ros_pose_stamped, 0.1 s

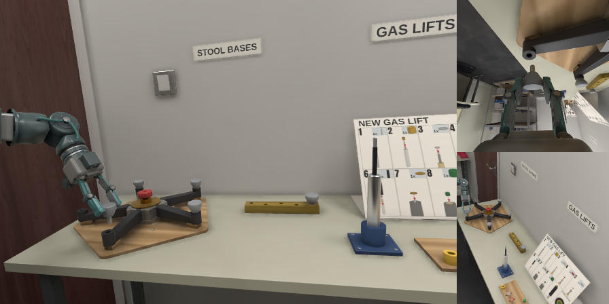R 204 -482 122, -43 -40 -81, 68 -73 0, 37. Base. Camera -498 -563 343, 93 -32 -17, -33 -94 -7
pose: {position: {x: 0.2040, y: -0.4822, z: 0.1215}, orientation: {x: 0.886, y: 0.348, z: -0.287, w: 0.112}}
gripper: {position: 0.0372}
base: {forward: 0.0000, left: 0.0000, turn_left: 0.000}

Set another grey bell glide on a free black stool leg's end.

pose: {position: {x: 0.2041, y: -0.4736, z: 0.1087}, orientation: {x: 0.888, y: 0.345, z: -0.285, w: 0.108}}
gripper: {position: 0.0000}
base: {forward: -0.0001, left: -0.0002, turn_left: 0.000}
